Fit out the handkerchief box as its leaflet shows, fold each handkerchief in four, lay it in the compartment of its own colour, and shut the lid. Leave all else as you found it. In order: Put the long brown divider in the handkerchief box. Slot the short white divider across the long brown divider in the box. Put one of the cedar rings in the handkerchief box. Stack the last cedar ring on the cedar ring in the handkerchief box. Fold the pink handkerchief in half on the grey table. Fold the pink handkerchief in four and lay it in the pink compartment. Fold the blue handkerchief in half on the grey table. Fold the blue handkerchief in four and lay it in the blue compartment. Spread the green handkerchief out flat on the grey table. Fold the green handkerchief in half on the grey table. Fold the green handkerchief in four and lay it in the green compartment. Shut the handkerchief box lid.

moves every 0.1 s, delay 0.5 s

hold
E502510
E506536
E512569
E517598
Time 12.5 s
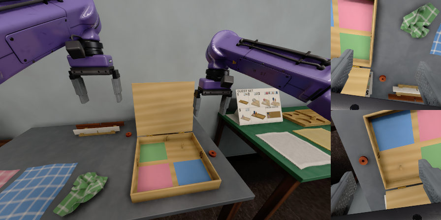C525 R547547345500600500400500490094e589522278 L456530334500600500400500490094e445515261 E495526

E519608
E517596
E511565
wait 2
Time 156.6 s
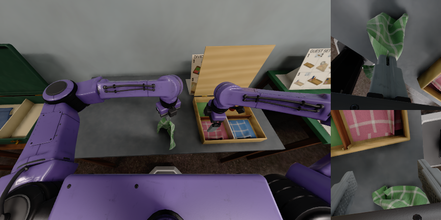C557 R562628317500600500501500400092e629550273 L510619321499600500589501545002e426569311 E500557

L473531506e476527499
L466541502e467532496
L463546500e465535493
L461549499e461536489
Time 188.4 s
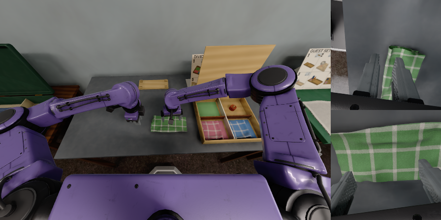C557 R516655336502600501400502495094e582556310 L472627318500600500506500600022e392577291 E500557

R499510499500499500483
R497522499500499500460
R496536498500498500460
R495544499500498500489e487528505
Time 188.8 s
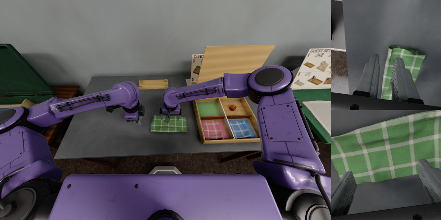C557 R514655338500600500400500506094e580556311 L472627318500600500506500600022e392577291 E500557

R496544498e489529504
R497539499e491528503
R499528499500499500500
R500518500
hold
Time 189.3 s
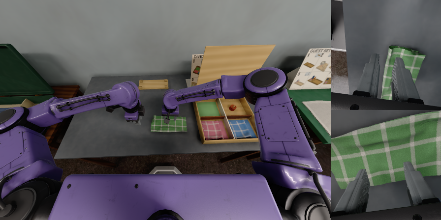C557 R514660338500600500400500505053e579559311 L472627318500600500506500600022e392577291 E500557

R500503500
R500502500
hold
hold
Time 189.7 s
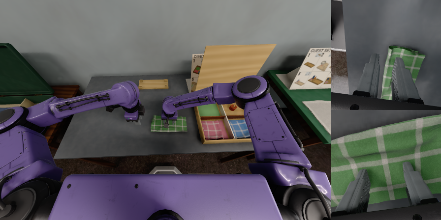C557 R513672337500600500400500503051e575567312 L472627318500600500506500600022e392577291 E500557

hold
R500502500500500500490
R500502499500500500490
R500502499500500500490
R500502499500500500490
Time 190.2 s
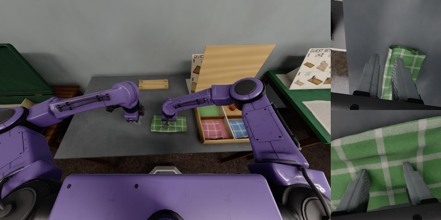C557 R512674337500600500400500503051e575569313 L472627318500600500506500600022e392577291 E500557

R501502500500500500490
R501502500500500500490
R501502499500500500490
R501502500500500500490
R500502500500500500490
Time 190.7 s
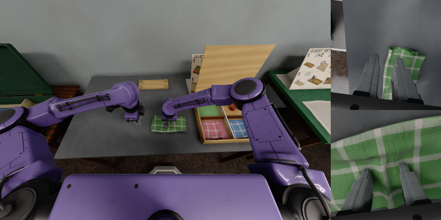C557 R512674337500600500400500503040e575568313 L472627318500600500506500600022e392577291 E500557

R500502500500500500494
R500502499500500500494
hold
hold
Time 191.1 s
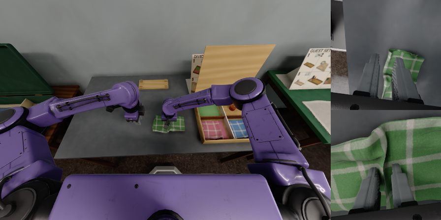C557 R512674337500600500400500503021e575568313 L472627318500600500506500600022e392577291 E500557

hold
R500493499
R500483500
R500468500499501500495e509480498
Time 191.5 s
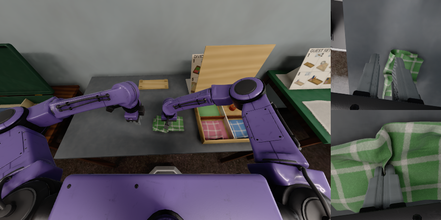C557 R512674337500600500400500503004e574568313 L472627318500600500506500600022e392577291 E500557

R500457500e511475497
R500450500e514470495
R501448500e512469494
R500444501e511469493
R501441501e512467491
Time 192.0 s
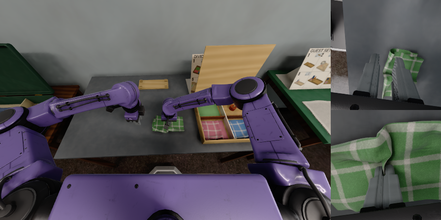C557 R512673337500600500400500503003e575567313 L472627318500600500506500600022e392577291 E500557

R503437504e514467489
R509437508e516469488
R519449519500499501500
R529465530499497502500
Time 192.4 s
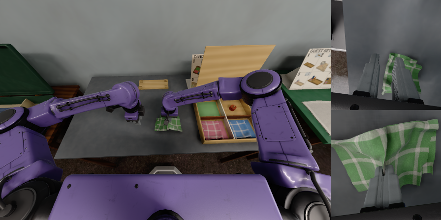C557 R512659337500600500400500504003e578559311 L472627318500600500506500600022e392577291 E500557

R537483539499496503500
R542494544500496503500
R544501544500496502500e523517497
R544504542500497502500
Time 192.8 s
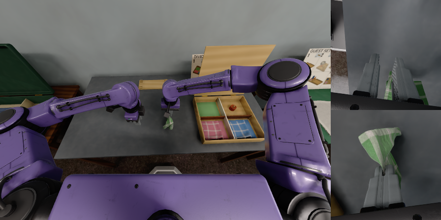C557 R513640338500600500400500504003e583549308 L472627318500600500506500600022e392577291 E500557

R543506535500497502500
R542508527501498503500
R538510517501499503500
R533510509501500503500
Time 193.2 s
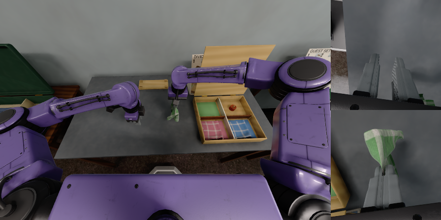C557 R523632348497600499400497500003e591547306 L472628318500600500506500600022e392578291 E500557

R522508504500500502500
R512504501
hold
hold
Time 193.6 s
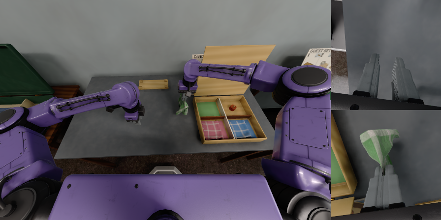C557 R537633360494600499400494497003e597553305 L472628318500600500506500600022e392577291 E500557

hold
hold
hold
hold
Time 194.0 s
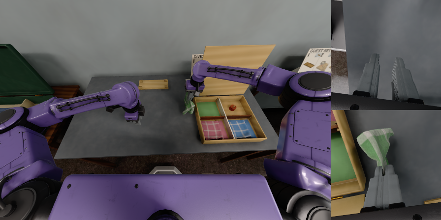C557 R545636362491600499400491497003e602555303 L472627318500600500506500600022e392577291 E500557

hold
hold
hold
hold
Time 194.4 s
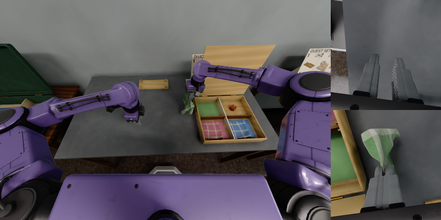C557 R545636362492600499400492497003e602555302 L472628318500600500506500600022e392577291 E500557

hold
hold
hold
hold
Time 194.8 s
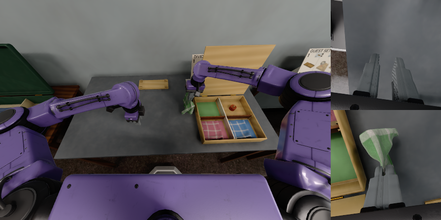C557 R545636362492600499400492497003e602555302 L472628318500600500506500600022e392577291 E500557

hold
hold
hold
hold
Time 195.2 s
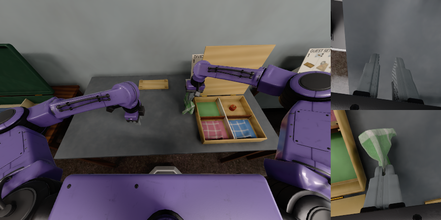C557 R545636362492600499400492497003e602555302 L472628318500600500506500600022e392577291 E500557

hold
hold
R509503500500500502500e509508497
R517505501500499503500
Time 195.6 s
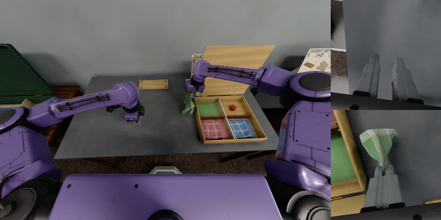C557 R545636362492600499400492497003e602555302 L472628318500600500506500600022e392577291 E500557

R527508501500499505500
R532509502501499506500
R535510502501500506500
R535510501500500507500
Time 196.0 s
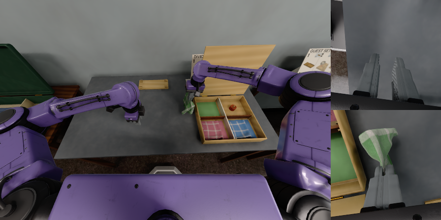C557 R545636362492600499400492497003e602555302 L472628318500600500506500600022e392577291 E500557

R535511501500500507500
R534512501499500507500
R533515502500500507500e518517487
R532518502500500507500
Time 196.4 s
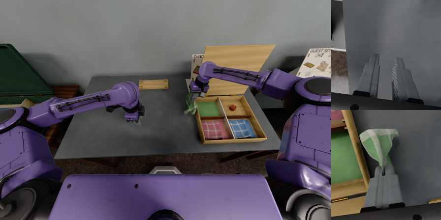C557 R552638362487599499401487496003e608558300 L472627318500600500506500600022e392577291 E500557

R530521502500500507500
R529522501500500506500
R527523501500500505500
R526524501500500505500
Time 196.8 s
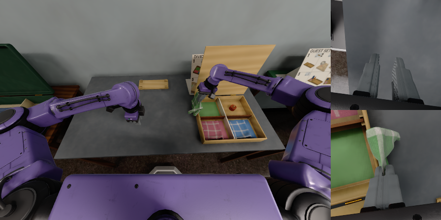C557 R563641363480598499402480496003e615561295 L472627318500600500506500600022e392577291 E500557

R524524501500500505500
R524525501500500505500
R522524501
R521523501
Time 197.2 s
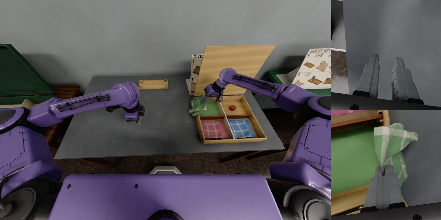C557 R572647363473596499404473496003e619566291 L472628318500600500506500600022e392578291 E500557

R520522501500500501500
R519522500
R518521500
R518521500e498513500
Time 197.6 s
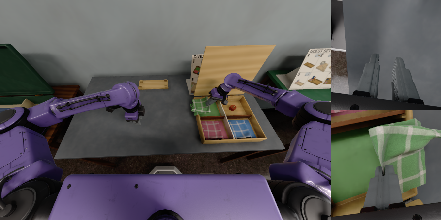C557 R580655364467594499406467496003e621571290 L472628318500600500506500600022e392578291 E500557

R518519501e498514500
R516517501500500500510
R512512501500500500509
R507507500500500500515
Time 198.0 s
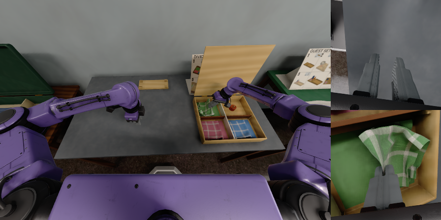C557 R587662364465594499406465496003e620575290 L472628318500600500506500600022e392578291 E500557

R504502500
R503500500
R504500501500500496500
R506500502501500493500
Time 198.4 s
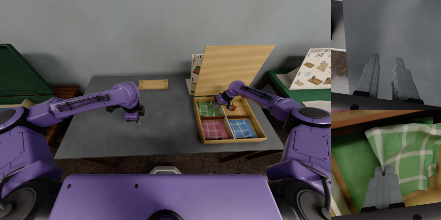C557 R592668364465594499406465496007e619579290 L472627318500600500506500600022e392577291 E500557

R508501503501500487500
R510502503501500483500
R511502503501500479500
R513501504501500476500
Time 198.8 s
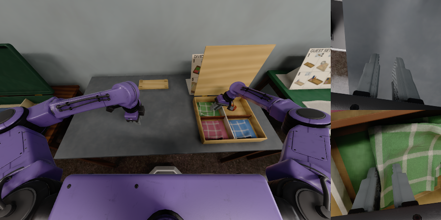C557 R594670364465594498406465496022e619580290 L472627318500600500506500600022e392577291 E500557

R512499505501500476500
R510496505501500478500
R506487503501500485500e495488505
R501478501e502487499
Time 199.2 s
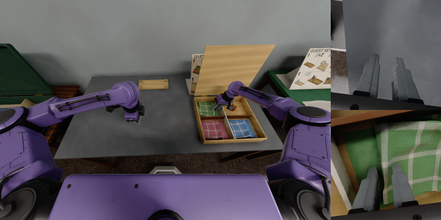C557 R596670365475597499403475496022e619578291 L472627318500600500506500600022e392577291 E500557

R496468500500500499500e508487493
R493463499500500504500e510485491
R492463499500500506500
R492466498499500506500
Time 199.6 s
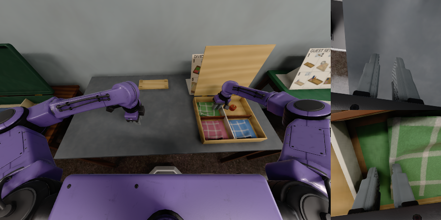C557 R600670366500600500400500495022e615573295 L472627318500600500506500600022e392577291 E500557

R494477498499500505500
R497487499
hold
R500499500
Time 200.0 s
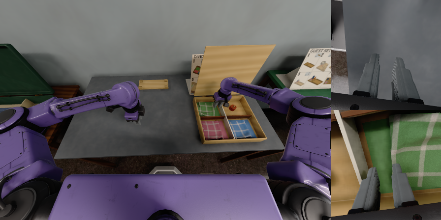C557 R600662366505600501400505496022e617569294 L472627318500600500506500600022e392577291 E500557

hold
hold
R498493500 L500490500
R496486500 L500478500
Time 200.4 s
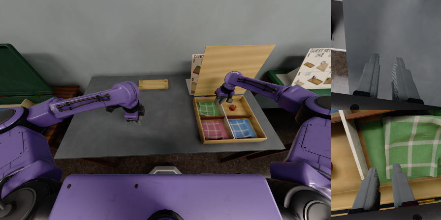C557 R598653366500600500400500496022e619565292 L472627318500600500506500600022e392577291 E500557

R493476500 L500462500
R492471499 L500453500e501474504
R492470499e502490497 L500452500e502475503
R492474499 L500458499e504479503
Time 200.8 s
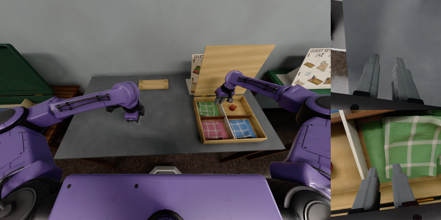C557 R598653366499600500400499496022e619565292 L472627318500600500506500600022e392577291 E500557

R495482500 L500472499
R497490500 L500485500
hold
hold
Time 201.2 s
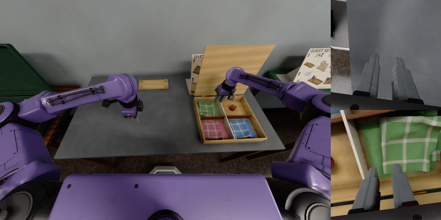C557 R596646366499600500400499496022e619563291 L472616318500600500506500600022e392572292 E500557

hold
hold
B500500494
B500500482
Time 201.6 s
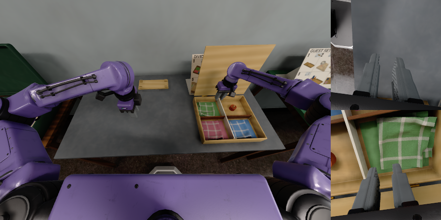C557 R594641366499600500400499496022e620560290 L472607318500600500506500600022e393566292 E500557

B501500467
R502501499 B501500454
R503501499500501500500 B502500443
L502500500 B502500433
B502500426
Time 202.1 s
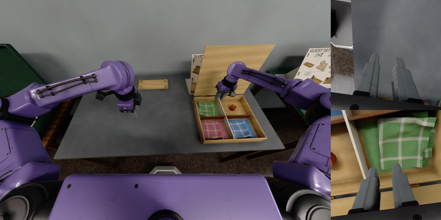C557 R594640366499600500400499496022e620560291 L472607318500600500506500600022e393566292 E500557

R501500499 L501500500 B502500420
B502500417
B502500415
B502500416
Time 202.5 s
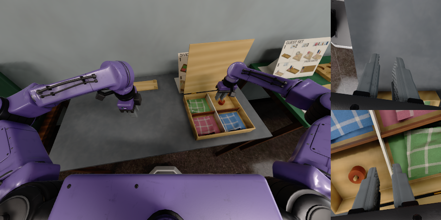C557 R594641366499600500400499496022e618560292 L472607318500600500506500600022e391566289 E500557

B502500419
B502500425
B502500433
B502500444
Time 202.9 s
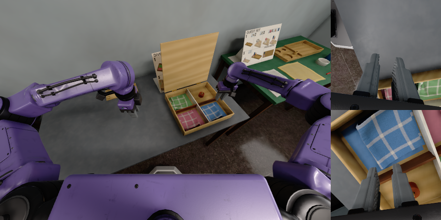C557 R595641365499600500400499496022e618560293 L472607318500600500506500600022e391566289 E500557

R499499500 B502500455
B501500468
R498499501 L498500500 B501500481
B503500491
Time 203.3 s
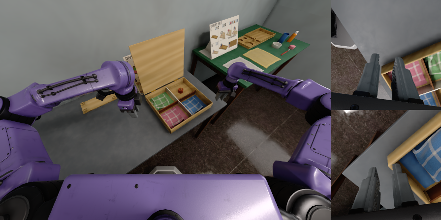C557 R594641365499600500400499496022e618560292 L472607318500600500506500600022e391566290 E500557

R497499501 L498500499 B512500488
B526500476
R500502502 B542499459
L502502506 B554497446
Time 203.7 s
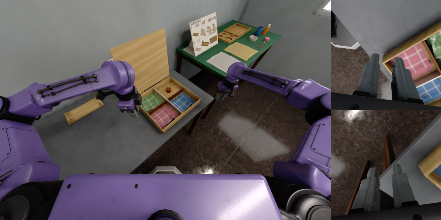C557 R594641365499600500400499496022e619560290 L472607318500600500506500600022e392566292 E500557

R504505504 B563496438
B566496436
R502500499 B566496438
L500499498 B560496441
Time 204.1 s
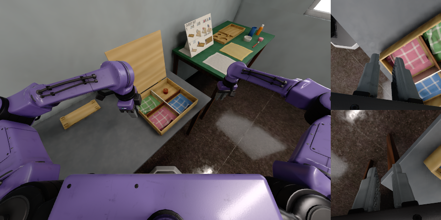C556 R594639367500600501400500496022e620560292 L472607319501600501506499600022e393566291 E500557

R500498498 B552497450
B540498462
B526499477
R498497498
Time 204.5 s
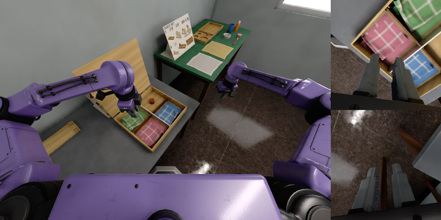C557 R594641365499600500400499496022e618560288 L472608318500600500506500600022e391566286 E500557

R497497497 L498498495
hold
hold
R500501501500499500500 L500501502
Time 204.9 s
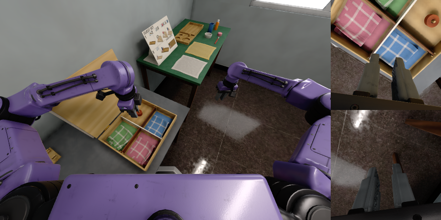C557 R594641365499600499400499496022e619560288 L472608318500600499506501600022e392566289 E500557

hold
hold
hold
L492494502500498500500
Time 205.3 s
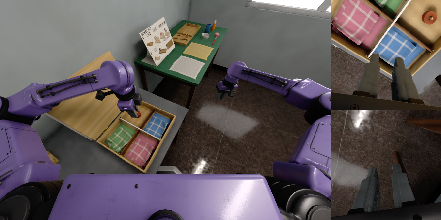C557 R594640366499600500400499496022e620560291 L472607319500600500506500600022e393566294 E500557

L483488508500495500500
L471480516500491500500
L461473522500487500500
L452466525501483500500e483488477
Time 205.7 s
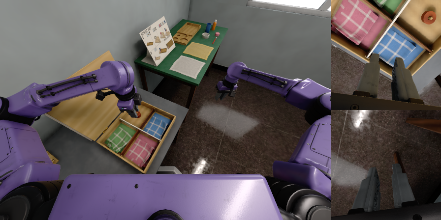C557 R594641366499600500400499496022e620560290 L472608318500600500506500600022e393566292 E500557

L447461527501481500500
L445458528501479501500
L445456529500477501500
L447455529500475501500
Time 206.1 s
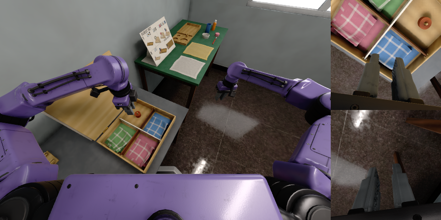C557 R594641366499600500400499496022e620560290 L466604321500600500500500600022e391565290 E500557

L447454530500473500500
L447455530500471500500
L445457531500468500500
L444461532500465501500
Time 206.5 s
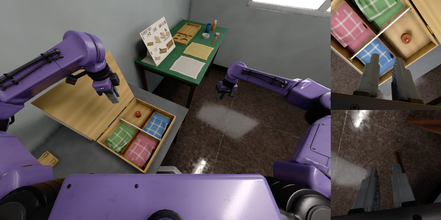C557 R594641366499600500400499496022e620560290 L451592330500600501480500598022e386561283 E500557

L442467534500464501500e509474499
L443475534500465501500
L444484534501469501500
L451492529501476500500
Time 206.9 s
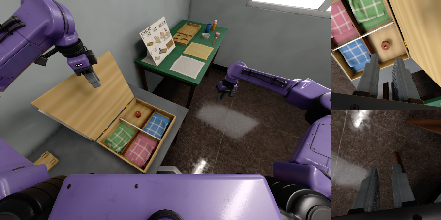C557 R594641366499600500400499496022e620560290 L434578339500600500453500588022e384554279 E500557

L461497524501483500500e508492507
L475499515500490500500
L488500508500495501500
hold
